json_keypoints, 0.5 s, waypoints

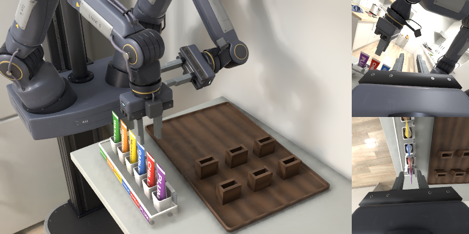R 520 -42 209, 0 0 -100, 6 100 0, 34. L 427 63 295, 0 -100 0, -87 0 49, 34. Base. Camera 1215 -418 782, -70 45 -55, 55 83 -2
{"right": {"points": [519.1, -42.6, 329.4, 517.9, -69.4, 209.4, 521.3, -15.5, 209.5]}, "left": {"points": [426.9, 182.6, 295.6, 403.2, 62.6, 308.5, 450.0, 62.6, 282.0]}, "base": [0.0, 0.0, 0.000]}

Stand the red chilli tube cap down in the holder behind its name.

{"right": {"points": [519.6, -43.1, 343.7, 518.0, -69.8, 223.7, 521.4, -15.8, 223.8]}, "left": {"points": [426.5, 182.5, 295.7, 403.0, 62.5, 308.4, 449.5, 62.5, 282.1]}, "base": [0.1, 0.0, 0.000]}
